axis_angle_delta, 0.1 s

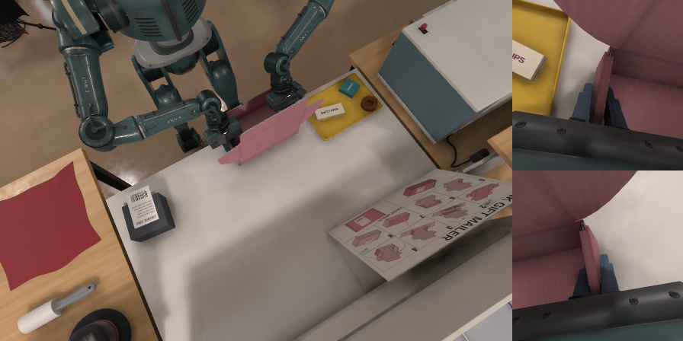R 475 -12 889, 50 2 -86, 3 -100 0, 10. L 463 215 893, 50 -1 -86, 1 -100 1, 18. Base. Camera 845 -88 1826, -29 11 -95, 48 87 -4

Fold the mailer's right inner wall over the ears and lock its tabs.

right position: 0.1 0.0 -2.0; rotation: 0.54 -0.39 0.74 0.6; gripper: 0.9
left position: 0.1 0.0 -0.1; rotation: -0.05 -0.67 -0.74 0.1; gripper: 1.8
base: 0.0 0.0 0.0
